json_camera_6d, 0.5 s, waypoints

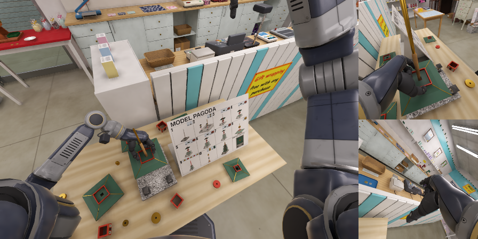R 147 -356 381, 16 22 96, -10 -97 24, 72, tips 15 -12 123, 16 105 124, 6 44 75, -10 40 66, -22 39 60. L -147 152 570, 23 88 41, -90 35 -25, 35, tips 15 -13 124, 15 -81 125, 6 -45 63, -10 -43 56, -22 -42 50. Base. Camera 680, 0 -61 -79
{"right": {"position": [0.147, -0.356, 0.381], "rotation": [-0.983, 0.129, 0.130, -0.095, -0.967, 0.237], "gripper": 0.072, "thumb": [0.015, -0.012, 0.123], "index": [0.016, 0.105, 0.124], "middle": [0.006, 0.044, 0.075], "ring": [-0.010, 0.040, 0.066], "little": [-0.022, 0.039, 0.060]}, "left": {"position": [-0.147, 0.152, 0.570], "rotation": [0.369, 0.314, -0.875, -0.901, 0.350, -0.255], "gripper": 0.035, "thumb": [0.015, -0.013, 0.124], "index": [0.015, -0.081, 0.125], "middle": [0.006, -0.045, 0.063], "ring": [-0.010, -0.043, 0.056], "little": [-0.022, -0.042, 0.050]}, "base": [0.000, 0.000, 0.000]}

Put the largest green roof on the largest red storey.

{"right": {"position": [0.146, -0.356, 0.381], "rotation": [-0.984, 0.132, 0.124, -0.100, -0.967, 0.233], "gripper": 0.072, "thumb": [0.015, -0.012, 0.123], "index": [0.016, 0.106, 0.124], "middle": [0.006, 0.044, 0.075], "ring": [-0.010, 0.040, 0.066], "little": [-0.022, 0.039, 0.060]}, "left": {"position": [-0.147, 0.181, 0.608], "rotation": [0.371, 0.318, -0.873, -0.901, 0.349, -0.256], "gripper": 0.020, "thumb": [0.017, -0.029, 0.122], "index": [0.016, -0.066, 0.123], "middle": [0.006, -0.045, 0.063], "ring": [-0.010, -0.043, 0.056], "little": [-0.022, -0.042, 0.050]}, "base": [0.000, 0.000, -0.001]}
